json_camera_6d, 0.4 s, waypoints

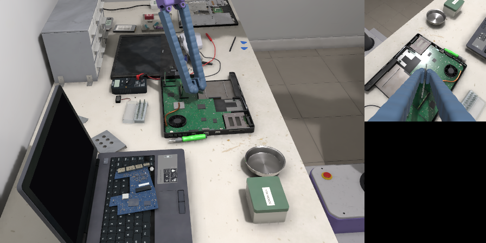R 42 -119 1222, 28 92 27, -81 38 -44, 2. Camera 748, -2 -78 -62
{"arm": {"position": [0.042, -0.119, 1.222], "rotation": [0.510, 0.098, -0.854, -0.813, 0.379, -0.442], "gripper": 0.002}}

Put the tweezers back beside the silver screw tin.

{"arm": {"position": [0.090, -0.072, 1.104], "rotation": [0.542, 0.146, -0.828, -0.805, 0.372, -0.462], "gripper": 0.000}}
